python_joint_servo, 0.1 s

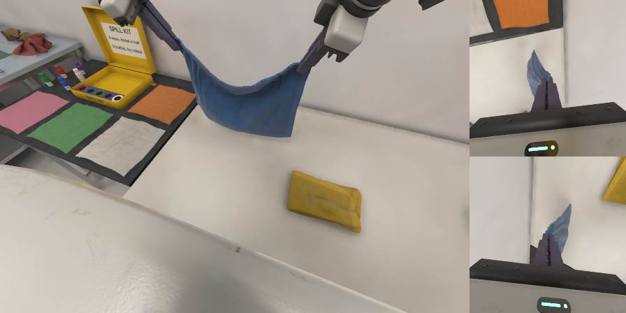R joints 128 14 -118 83 -68 53 -30, 591 10 1143, 46 26 -85, -88 0 -47, 3. L joints 112 63 -94 80 104 -76 103, 593 376 1143, 45 -26 -85, 88 -1 47, 3. Torso joints 393. Base. Head 20 54. Camera 138 25 1351, 55 20 -81, 34 -94 0
right.servo_j([2.235, 0.237, -2.052, 1.444, -1.191, 0.933, -0.521])
right.gripper.move(0.003)
left.servo_j([1.955, 1.103, -1.646, 1.393, 1.811, -1.326, 1.800])
left.gripper.move(0.003)
torso.move(0.393)
base.move(0.000, 0.000, 0.000)
head.move(0.352, 0.950)

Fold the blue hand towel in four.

right.servo_j([2.237, 0.238, -2.053, 1.446, -1.192, 0.932, -0.517])
right.gripper.move(0.000)
left.gripper.move(0.000)
